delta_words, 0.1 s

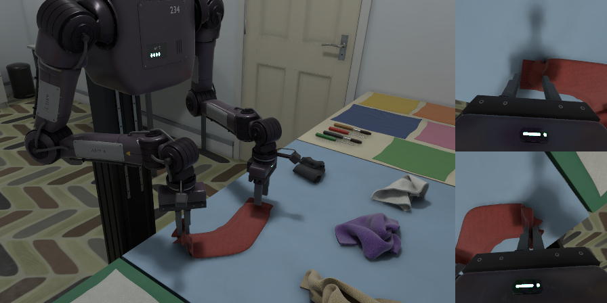R -99 588 743, 0 100 0, -98 0 -20, 6. L 111 604 923, 0 100 0, -41 0 -91, 48. Base. Camera 1425, 1 45 90, 100 -2 0

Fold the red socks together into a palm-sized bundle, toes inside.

R right 16 up 9 away 3 tipaway 0 open 1 L right 0 B500500500
